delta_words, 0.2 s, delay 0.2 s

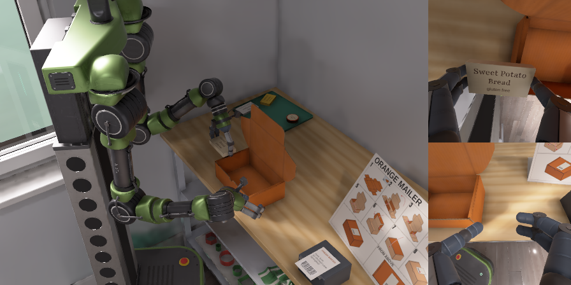R 65 1177 1202, 65 64 41, 55 -2 -83, 51, tips 0 -35 131, 12 33 132, -12 33 132. L -35 1177 1538, -1 100 4, 50 4 -87, 100, tips 0 59 145, 12 -58 147, -12 -58 147. Base. Camera 1296, -4 60 80, 100 6 0

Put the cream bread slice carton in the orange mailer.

R right 0 tipaway 0t500500500i500500500m500501500 L right 67 down 8 near 112 tipnear 1 close 15t500486501i500511501m500511501 B500500500
